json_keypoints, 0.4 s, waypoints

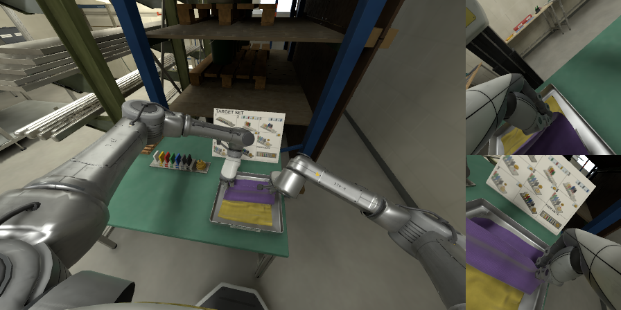R 560 -92 102, 0 0 -100, 100 2 0, 0, tips 17 44 135, 27 53 136, 4 52 136, -11 46 60. L 545 115 115, -1 0 -100, 99 -12 -1, 0, tips 17 -41 134, 24 -50 134, 8 -51 135, -11 -47 60. Base. Head 10 44. Camera 138 14 716, 70 13 -70, 18 -98 0
{"right": {"points": [560.2, -91.4, 221.8, 550.0, -91.7, 101.8, 570.0, -91.3, 101.7], "thumb": [17.4, 44.1, 134.7], "index": [27.2, 53.3, 135.5], "middle": [4.5, 51.7, 135.9], "ring": [-10.8, 46.2, 60.0]}, "left": {"points": [545.9, 114.6, 234.6, 555.1, 113.6, 114.5, 535.3, 116.0, 114.7], "thumb": [17.0, -41.0, 134.1], "index": [24.5, -49.6, 134.1], "middle": [8.2, -51.0, 134.9], "ring": [-10.8, -46.9, 60.3]}, "base": [0.0, 0.0, 0.000], "head": [0.176, 0.768]}

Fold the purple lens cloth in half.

{"right": {"points": [563.9, -91.7, 215.2, 553.7, -91.9, 95.2, 574.1, -91.5, 95.2], "thumb": [19.4, 64.9, 126.6], "index": [22.7, 42.2, 131.4], "middle": [5.6, 40.9, 129.9], "ring": [-10.8, 45.4, 60.6]}, "left": {"points": [549.9, 114.9, 228.4, 559.5, 114.0, 108.4, 539.6, 116.4, 108.4], "thumb": [18.7, -60.5, 126.6], "index": [22.0, -41.5, 130.4], "middle": [5.8, -42.0, 129.8], "ring": [-10.7, -46.3, 60.4]}, "head": [0.176, 0.771]}
